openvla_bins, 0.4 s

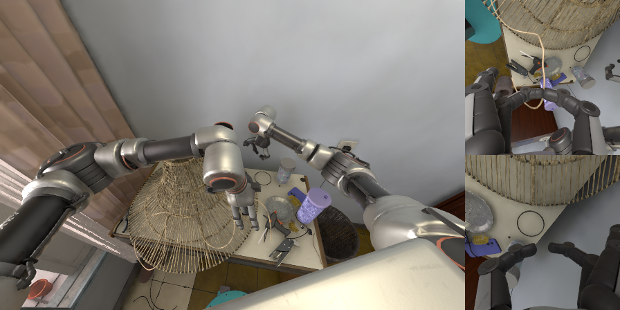R 138 3 814, 0 71 70, -51 -60 61, 16, tips 0 -18 129, 23 102 130, 0 16 131, -23 102 130. L 55 144 495, 32 52 80, 10 -85 51, 0, tips 0 9 129, 23 -77 145, 0 -3 131, -23 -78 145. Base. Head -14 45. Camera 740, 0 -71 -71

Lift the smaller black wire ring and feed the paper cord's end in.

128 128 128 128 128 128 33 128 128 128 128 128 128 128 128 128 128 128 128 128 128 128 128 128 128 1 128 128 128 128 128 128 128 128 128 128 128 128 128 128 128 128 128
